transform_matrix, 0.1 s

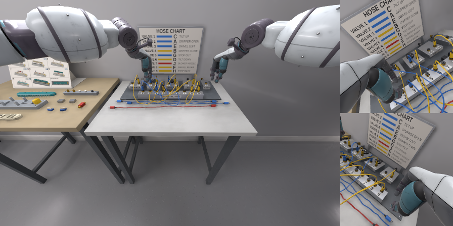R 877 -258 1008, -4 13 -99, 98 22 -1, 9, tips 22 37 153, 24 78 155, 9 55 93. L 907 125 1005, -1 -9 -100, -99 12 0, 9, tips 22 -37 153, 24 -78 154, 8 -54 93. Base. Head 0 40. Camera 254 0 1271, 77 0 -64, 0 -100 0
right matrix: -0.213 0.976 -0.038 0.877 0.968 0.216 0.129 -0.258 0.134 -0.009 -0.991 1.008; gripper: 0.009; thumb: 0.022 0.037 0.153; index: 0.024 0.078 0.155; middle: 0.009 0.055 0.093
left matrix: -0.119 -0.993 -0.014 0.907 -0.989 0.119 -0.092 0.125 0.093 0.003 -0.996 1.005; gripper: 0.009; thumb: 0.022 -0.037 0.153; index: 0.024 -0.078 0.154; middle: 0.008 -0.054 0.093
base: 0.000 0.000 0.000
head: -0.001 0.698

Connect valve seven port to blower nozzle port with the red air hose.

right matrix: -0.180 0.984 -0.011 0.863 0.983 0.179 -0.026 -0.260 -0.024 -0.015 -1.000 1.007; gripper: 0.008; thumb: 0.021 0.037 0.153; middle: 0.009 0.055 0.092
left matrix: -0.094 -0.996 -0.005 0.882 -0.994 0.094 0.056 0.175 -0.055 0.010 -0.998 1.002; thumb: 0.022 -0.038 0.153
